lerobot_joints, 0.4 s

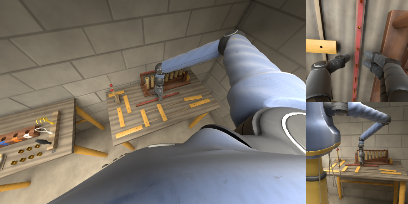R joints 80 39 -118 99 -58 -13 145, 680 -241 39, 0 -1 -100, 100 7 0, 38, tips 0 -31 176, 15 29 178, -15 29 178. Torso joints 903. Base. Head -16 58. Camera 124 -26 923, 50 -14 -85, -28 -96 0
{"j1.pos": 79.8, "j2.pos": 38.7, "j3.pos": -117.5, "j4.pos": 99.2, "j5.pos": -57.8, "j6.pos": -13.5, "j7.pos": 144.8, "grip.pos": 25, "thumb_x.pos": 0.0, "thumb_y.pos": -31.1, "thumb_z.pos": 176.0, "index_x.pos": 15.2, "index_y.pos": 29.3, "index_z.pos": 177.8, "middle_x.pos": -15.2, "middle_y.pos": 29.2, "middle_z.pos": 177.8, "t1.pos": 902.7, "forward.pos": 0.0, "left.pos": 0.0, "turn_left.pos": 0.0, "pan.pos": -16.0, "tilt.pos": 58.3}

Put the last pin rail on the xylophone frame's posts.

{"j1.pos": 78.6, "j2.pos": 38.3, "j3.pos": -117.8, "j4.pos": 97.8, "j5.pos": -56.5, "j6.pos": -13.9, "j7.pos": 143.9, "grip.pos": 19, "thumb_x.pos": 0.0, "thumb_y.pos": -27.2, "thumb_z.pos": 176.0, "index_x.pos": 15.2, "index_y.pos": 26.0, "index_z.pos": 177.4, "middle_x.pos": -15.2, "middle_y.pos": 25.9, "middle_z.pos": 177.4, "t1.pos": 902.8, "forward.pos": 0.0, "left.pos": 0.0, "turn_left.pos": 0.0, "pan.pos": -16.0, "tilt.pos": 58.3}
